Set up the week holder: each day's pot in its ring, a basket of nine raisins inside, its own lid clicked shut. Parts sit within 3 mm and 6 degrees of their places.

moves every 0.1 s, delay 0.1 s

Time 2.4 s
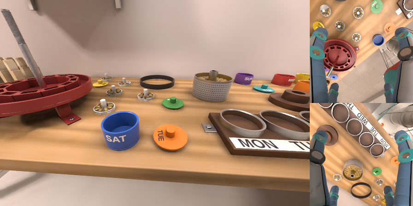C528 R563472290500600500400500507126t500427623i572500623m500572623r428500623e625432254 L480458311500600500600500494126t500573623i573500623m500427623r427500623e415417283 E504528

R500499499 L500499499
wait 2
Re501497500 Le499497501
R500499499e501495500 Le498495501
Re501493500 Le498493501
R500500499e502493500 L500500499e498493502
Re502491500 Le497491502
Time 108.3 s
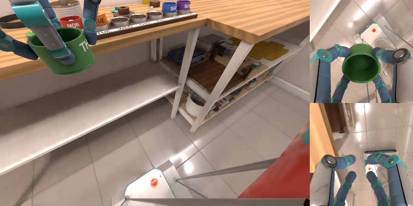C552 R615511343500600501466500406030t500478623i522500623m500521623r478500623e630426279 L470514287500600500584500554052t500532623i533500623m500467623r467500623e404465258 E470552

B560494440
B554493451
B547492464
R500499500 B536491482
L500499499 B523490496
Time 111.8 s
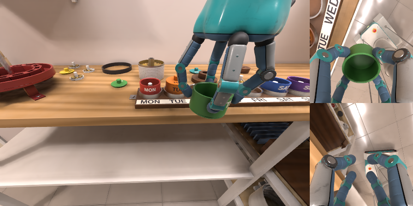C535 R660517219500600501408500462030t500478623i522500623m500521623r478500623e623433164 L522521290500600500595500469052t500532623i533500623m500467623r467500623e456471316 E518534

L525502527500519499500
L524502527500519500500
L523502526500519500500
L523501525501519500500
L523501525501519499500i480501493r520501493
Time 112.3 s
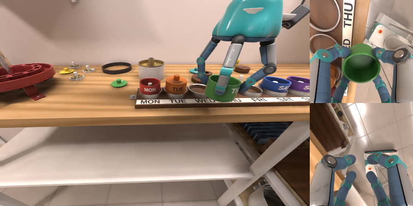C535 R660517219500600501408500462030t500478623i522500623m500521623r478500623e623433164 L535522304500600499580500440052t500532623i533500623m500467623r467500623e464471313 E518534

L524501526500519499500i480501493r520501493
L525500527500519500500i480501493r520501493
L524499526501518500500i480501493r520501493
L519500520501514499500i480501493r520501493
L512500514501509499500i480501493r520501493
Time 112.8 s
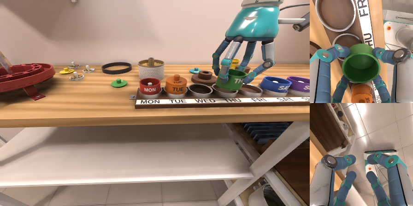C535 R660517219500600501408500462030t500478623i522500623m500521623r478500623e623433164 L548523318499600500555500416052t500532623i533500623m500467623r467500623e477470306 E518534

L505500507i480501493r520501493
Li480501493r520501493
Li480501493r520501493
Li480501493r520501493
L499499500i480501493r520501493
L497502502i480501493r520501493
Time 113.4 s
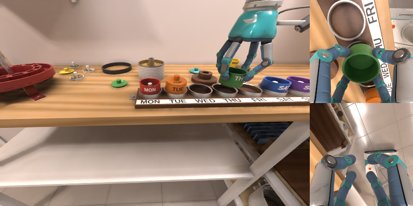C535 R660517219500600501408500462030t500478623i522500623m500521623r478500623e623433164 L551524322500600500548500412052t500532623i533500623m500467623r467500623e482469302 E518534

L495506504i480501493r520501493
L496507503i480501493r520501493
L498505501i480501493r520501493
L500506499i480501493r520501493
L500508499i480501493r520501493
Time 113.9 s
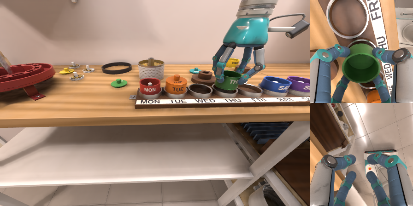C535 R660517219500600501408500462030t500478623i522500623m500521623r478500623e623433164 L550527323500600500548500412052t500532623i533500623m500467623r467500623e480471303 E518534

L500510499i480501493r520501493
L500510499i480501493r520501493
L500506499i480501493r520501493
Li480501493r520501493
Li480501493r519501493
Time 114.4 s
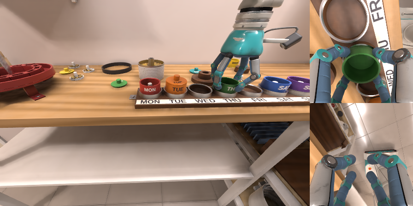C535 R660517219500600501408500462030t500478623i522500623m500521623r478500623e623433164 L550532323500600500548500412052t500532623i533500623m500467623r467500623e481474303 E518534

Li480501493r519501493
Lt500489497i485501496m500515496r515501496
L500499500499500500500t500496499i495500499m500505499r505500499
L500498500t500501500i501500500m500499500r499500500
L500498499t500502500i502500500m500498500r498500500
Lt500503500i503500500m500497500r497500500
Lt500504500i504500500m500496500r496500500
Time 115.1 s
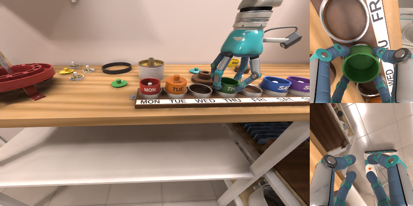C535 R660517219500600501408500462030t500478623i522500623m500521623r478500623e623433164 L550531323500600499548499412056t500534623i535500623m500465623r465500623e481474302 E518534

L499496500t500506500i505500500m500495500r495500500
L499489500
L499480500i503500500
L495467498
L490460497500499501500
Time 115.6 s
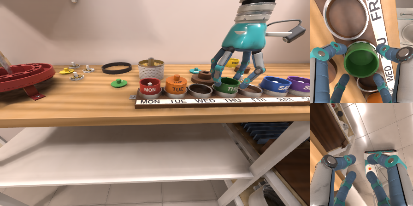C535 R660517219500600501408500462030t500478623i522500623m500521623r478500623e623433164 L550527323500600499548499412067t500540623i540500623m500460623r460500623e480471303 E518534

L491471498
L497488499500500500500
L500498499
hold
L497497499t500496500i496500500m500504500r504500500
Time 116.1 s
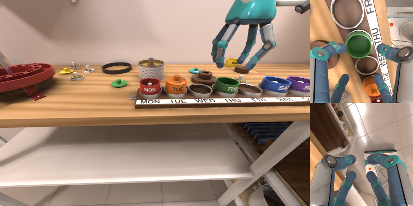C535 R660517219500600501408500462030t500478623i522500623m500521623r478500623e623433164 L547516323500600500549500413068t500541623i540500623m500460623r460500623e477465306 E518534

L483485496500498500500t500488500i488500500m500512500r512500500
L467472492500497500500i488500500m500512500
L456470490501496500500t500488500i488500500m500512500r512500500
L452474489500496500500t500496500i496500500m500504500r503500500
L450480489499496500500t500495499i493500498m500508498r507500498e451498518
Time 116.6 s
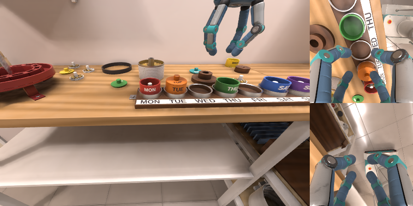C535 R660517219500600501408500462030t500478623i522500623m500521623r478500623e623433164 L535508320500600500552500415044t500529623i529500623m500471623r471500623e464461313 E518534

L449483489499496500500t500497500i497500500m500503500r503500500e451500514
Re500498501 L447486490500496501500t500496500i496500500m500505500r504500500e451497510
L447487490500496501500i497500501r503500501
L447490490500496501500t500496499i494500498m500506498r506500498
L447490490500496500500t500499500i498500500m500501500r502500500
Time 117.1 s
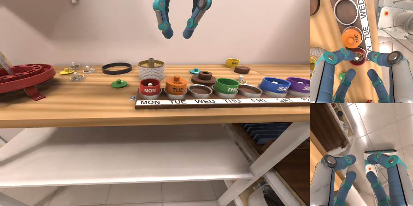C535 R660518219500600501408500462030t500478623i522500623m500521623r478500623e623433164 L505499314500600501559500419031t500522623i523500623m500478623r477500623e431459320 E518534

L446492491499496500500t500497499i495500498m500505498r505500498
L447492492499495501500t500501501i502500501m500498501r498500501
L447493492499495501500i502500501r499500501
L446494493500495500500
L446495494500495500500m500499501r499500501
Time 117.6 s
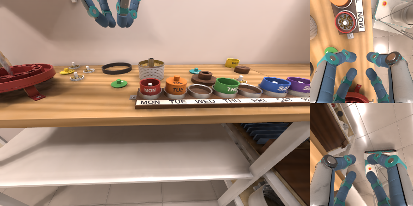C535 R660518219500600501408500462030t500478623i522500623m500521623r478500623e623433164 L479496310500600500565500424029t500521623i521500623m500479622r479500622e409458316 E518534

L446495495500495501500
L446495496500496501500
L446496497500496500500
L446496498500495500500e451483449
L445497498499495501500
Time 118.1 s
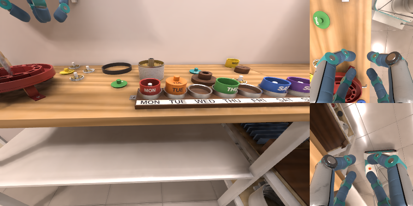C535 R660518219500600501408500462030t500478623i522500623m500521623r478500623e623433164 L450494308500600500571500430030t500522623i522500623m500478623r478500623e379455299 E518534

L445498499499495501500
L445498501500495500500
L445499503501494500500
L446500504500495500500
L446501506500495501500
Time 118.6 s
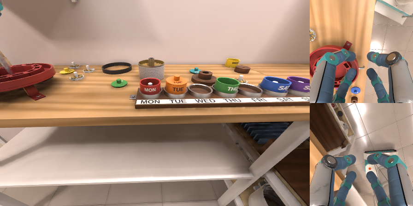C535 R660517219500600501408500462030t500478623i522500623m500521623r478500623e623433164 L421493308500600500578500437030t500522623i522500623m500478623r478500623e362442266 E518534

L446501507500495501500
L446502508500495500500e501490470
L446503509500495500500e501494478
L446504510500495501500e501496486
L447505511500496501500e500498493
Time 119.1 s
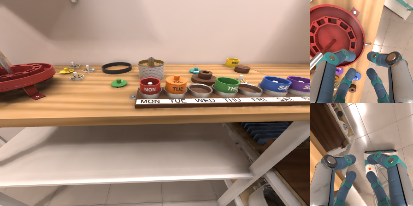C534 R660517219500600501408500462030t500478623i522500623m500521623r478500623e623432164 L392495312500600500584499445030t500522623i522500623m500478623r478500623e361434247 E518534

L447507512500496500500
L448508513501495500500
L449510514501495501500
L450511514500496501500
L450514515500496501500
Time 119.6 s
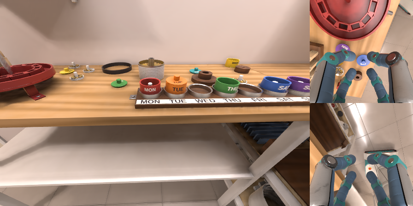C534 R660517219500600501408500462030t500478623i522500623m500521623r478500623e623433164 L363499318500600500588500453030t500522623i522500623m500478623r478500623e361434247 E518534

L451517515500496500500
L453522515500496500500
L455525515500496501500
L458529514500496501500
L461533513501496501500
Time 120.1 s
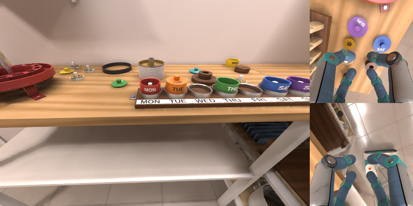C535 R660517219500600501408500462030t500478623i522500623m500521623r478500623e623433164 L338510326500600499591499459030t500522623i522500623m500478623r478500623e360442260 E518534

L467535511501496501500
L473534509500497501500
L482525506500498500500
L490516503
L496506501
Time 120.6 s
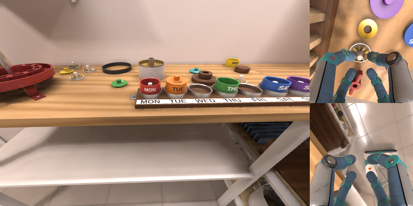C535 R660517219500600501408500462030t500478623i522500623m500521623r478500623e623432164 L322527332500600499593500464030t500522623i522500623m500478623r478500623e361456274 E518534

hold
hold
hold
hold
L500506498t500495500i495500500m500506500r506500500
L500512497
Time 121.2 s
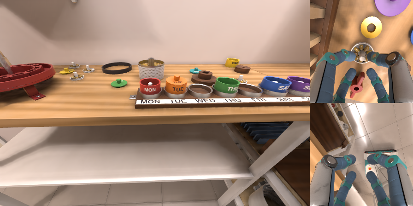C535 R660517219500600501408500462030t500478623i522500623m500521623r478500623e623433164 L321529332500600500594500465030t500522623i522500623m500478623r478500623e361457275 E518534

L500513498t500495500i495500500m500506500r506500500
L500510499t500495500i495500500m500506500r506500500
L500506500t500495500i495500500m500506500r506500500
L500503500t500495500i495500500m500506500r506500500
Lt500495500i494500500m500507500r506500500
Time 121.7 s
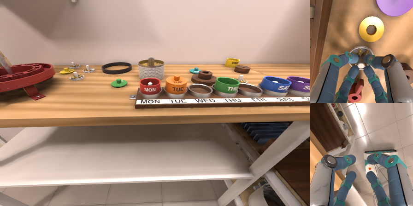C535 R660517219500600501408500462030t500478623i522500623m500521623r478500623e623432164 L321535332500600500594500465014t500514623i515500623m500486624r486500624e361459276 E518534

Lt500495500i494500500m500507499r507500499
Lt500500499i494500500m500502499r502500499
L500498499t500495497i493500496m500509495r508500496
L501492499t500490494i487500491m500515491r514500491
L503483498t500489494i485500490m500517490r517500490
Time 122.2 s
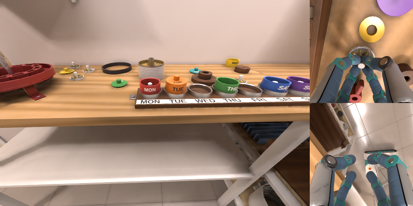C535 R660517219500600501408500462030t500478623i522500623m500521623r478500623e623432164 L321535332500600500594500465009t500512624i511500625m500490624r489500624e361459276 E518534

L514473492t500491495i488500493m500514492r514500492
L526468486t500492496r513500493
L537469481
L544474479
L548479480500500500500e501474465
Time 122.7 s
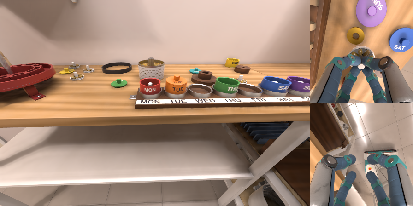C534 R660517219500600501408500462030t500478623i522500623m500521623r478500623e623433164 L331523326500600500594500465007t500511623i511500623m500490624r490500624e359446264 E518534

L550482481t500490495i487500493m500515492r515500492
L552484482i486500492m500516491r515500491
L552487483t500489494i485500491m500518490r517500490
L553489486t500488493i484500490m500518489r518500489
L553490488
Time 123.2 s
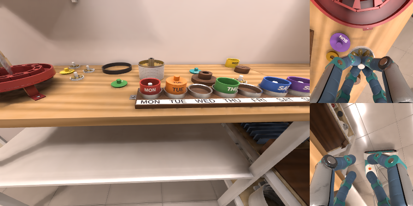C534 R660517219500600501408500462030t500478623i522500623m500521623r478500623e623433164 L357514317499600500594501465007t500510623i511500623m500490624r490500624e361435249 E518534

L554491490
L555492493t500489494
L556494496
L555495499500500499500
L555496501
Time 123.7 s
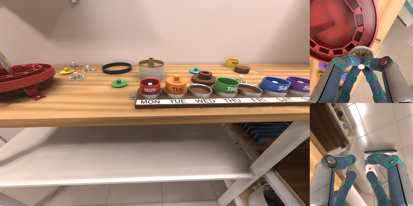C534 R660517219500600501408500462030t500478623i522500623m500521623r478500623e623433164 L387510312499600500594501465006t500510623i510500623m500491624r490500624e362433249 E518534

L555497502
L556498504
L555498505
L555499506
L555499507e518533557
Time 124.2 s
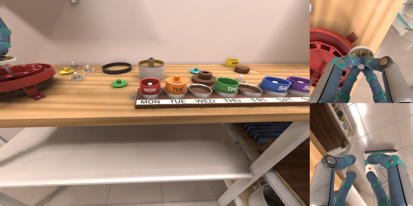C535 R660517219500600501408500462030t500478623i522500623m500521623r478500623e623433164 L416509314499600500593501464006t500510623i510500623m500491624r490500624e361445268 E518534

L555500507e528528557
L555500508e536525555
L555501508
L555501507
L555501507
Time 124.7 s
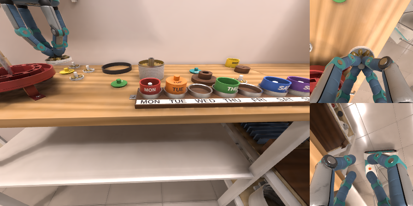C535 R660517219500600501408500462030t500478623i522500623m500521623r478500623e623432164 L446509318499600500594501465006t500510623i510500623m500491624r490500624e377460298 E518534

L555501507
L555501506
L555501505
L555501504
L551501504
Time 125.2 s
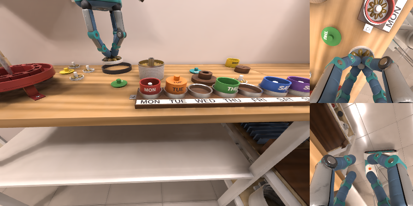C535 R660517219500600501408500462030t500478623i522500623m500521623r478500623e623432164 L476511322499600500594501465006t500510623i510500623m500491624r490500624e405467316 E518534

L532501502
hold
L500499499
hold
L504498499
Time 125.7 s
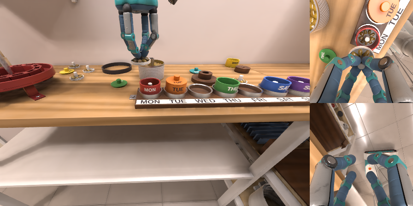C535 R660517219500600501408500462030t500478623i522500623m500521623r478500623e623433164 L490511323500600500594501465006t500510623i510500623m500491624r490500624e419468319 E518534

L522498501
L542499502500500499500
L554501501
L557502500
L555503500500500500500
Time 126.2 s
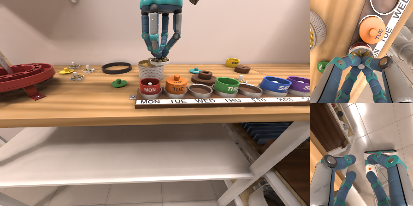C535 R660517219500600501408500462030t500478623i522500623m500521623r478500623e623432164 L505512324500600500594500465006t500510623i510500623m500491624r490500624e433468320 E518534

L555504499
L555506498m499518489
L554507498m499518489r518501489
L550508498i485501491m499518489r518501489
L543509498m499518489r518501489
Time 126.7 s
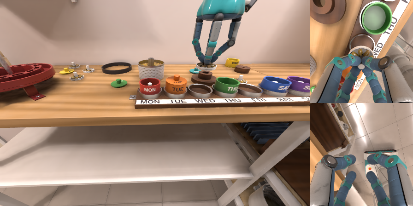C535 R660517219500600501408500462030t500478623i522500623m500521623r478500623e623432164 L538515323500600499594500465006t500510623i510500623m500491624r490500624e469468310 E518534

L531508498m499518489r518501489
L519505499i484501491m499518489r518501489
L509502500i484501491m499518489r518501489
Li484501491m499518489r518501489
Li484501491m499518489r518501489
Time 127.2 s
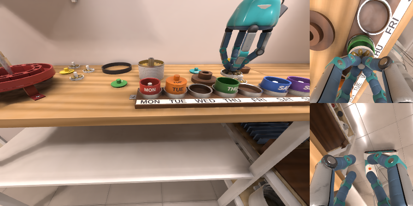C535 R660517219500600501408500462030t500478623i522500623m500521623r478500623e623432164 L550519323500600500594500465006t500510623i510500623m500491624r490500624e480468303 E518534

Li484501491m498518489r518501489
L499500499i484501491m498518489r518501489
L499505500i484501491m498518489r518501489
L498510500i484501491m498518489r518501489
L498512500i484501491m498518489r518501489
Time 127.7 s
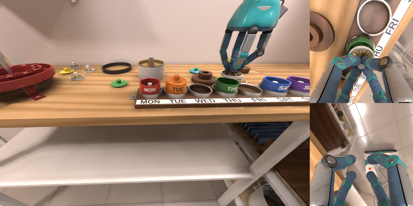C535 R660517219500600501408500462030t500478623i522500623m500521623r478500623e623433164 L550520323501600500594499465006t500510623i510500623m500491624r490500623e480469303 E518534

L499512499i484501491m498518489r518501489
L500513499i484501491m498518489r518501489
L500513499i484501491m498518489r518501489
L500511500i484501491m498518489r518501489
L500509499i484501491m498518489r518501489
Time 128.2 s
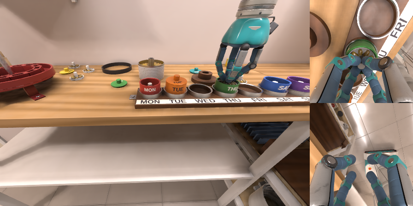C535 R660517219500600501408500462030t500478623i522500623m500521623r478500623e623433164 L549527323500600500594500465006t500510623i510500623m500491624r490500623e480473303 E518534

L500505499i484501491m498518489r518501489
Li484501491m498518489r518501489
Li484501491m498518489r518501489
Li484501491m498518489r518501489
Lt500491495i488501493m499514492r514501492
L499499499500500501500t500497499i496500498m499505498r505500498
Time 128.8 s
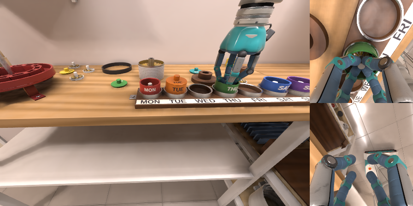C535 R660517219500600501408500462030t500478623i522500623m500521623r478500623e623433164 L550530323500600500594500465006t500510623i510500623m500491624r491500623e480474303 E518534

L499498500t500501500i501500500m500499500r499500500
Lt500502500i502500500m500498500r498500500
L500497500t500503499i503500499m500497499r497500499
L500496499t500504500i504500500m500496500r496500500
L500495499t500511500i513500500m500486499r486500499
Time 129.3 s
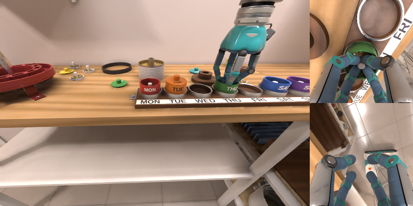C535 R660517219500600501408500462030t500478623i522500623m500521623r478500623e623433164 L549529323499600500594501465012t500513623i513500623m500488624r488500623e480474303 E518534

L500490500t500509500i510500500m500489500r489500500
L498486500r491500500
L491485503m500496500
L482486507m500499500r499500500
L468487513
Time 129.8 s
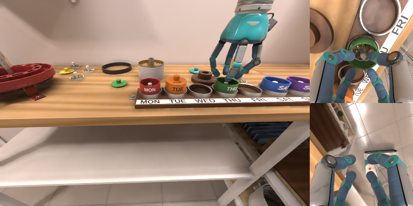C535 R660517219500600501408500462030t500478623i522500623m500521623r478500623e623433164 L547524324500600500594501465033t500523623i523500623m500477623r476500623e479471304 E518534

L456488517499499500500
L450491518
L449493516500499500500
L448495514500499500500
L447497512500498500500
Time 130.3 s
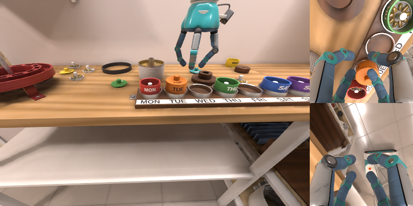C535 R660517219500600501408500462030t500478623i522500623m500521623r478500623e623433164 L520520333500600500594500466033t500523623i524500623m500477623r476500623e450470318 E518534

L446501509e448506508
L446504507
L446506507500499501500
L447507508500498501500
L448510509
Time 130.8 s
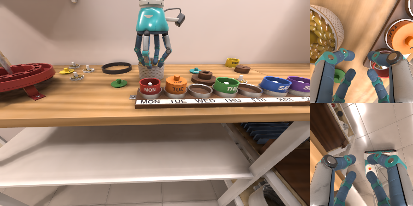C535 R660517219500600501408500462030t500478623i522500623m500521623r478500623e623433164 L494522338499600500595501469033t500523623i524500623m500477623r476500623e427472320 E518534

L449512510499499500500
L454514510
L460514509500499500500
L471511507
L482507505
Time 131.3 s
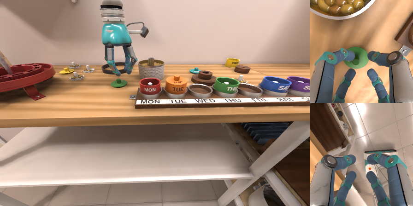C535 R660517219500600501408500462030t500478623i522500623m500521623r478500623e623433164 L470529343500600500596500471033t500523623i524500623m500477623r476500623e405474316 E518534

L493503502
hold
hold
hold
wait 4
L500506498t500495500i496500500m500505500r505500500
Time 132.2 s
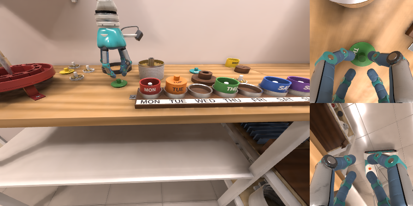C535 R660517219500600501408500462030t500478623i522500623m500521623r478500623e623433164 L467531344499600500596500470033t500523623i524500623m500477623r476500623e401474314 E518534

L499514497
L499516498500499499500t500495500i496500500m500506500r505500500
L500512499t500495500i496500500m500506500r505500500
L500507499t500495500i496500500m500506500r505500500
L500503499t500495500i496500500m500506500r505500500
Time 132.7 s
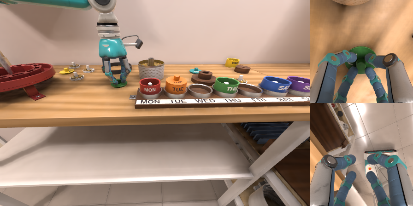C535 R660517219500600501408500462030t500478623i522500623m500521623r478500623e623432164 L467537343500600499596500471019t500516623i519500623m500484623r482500623e401478314 E518534

Lt500495500i495500500m500506500r506500500
Lt500501500m500506500r506500500
Lt500501499i495500500m500504499r506500499
L500501500500500500500i495500500m500501499r501500499
L500494500500498500500t500494497i494500497m500507496r508500496
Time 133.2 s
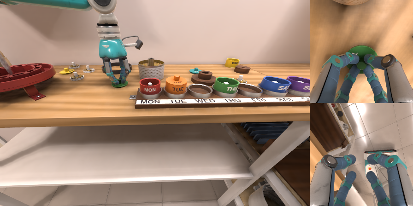C534 R660517219500600501408500462030t500478623i522500623m500521623r478500623e623433164 L467537343500600500596500471014t500515623i514500624m500488624r488500624e401478314 E518534

L501486499500495500500t500485493i483500489m500520488r520500488
L504479499500489500500t500479489i474500481m500529480r529500480
L507477497500484500500t500484491i479500486m500523485r524500484
L512479496500482500500t500484491i478500486m500523485r523500485
L515483495500481500500
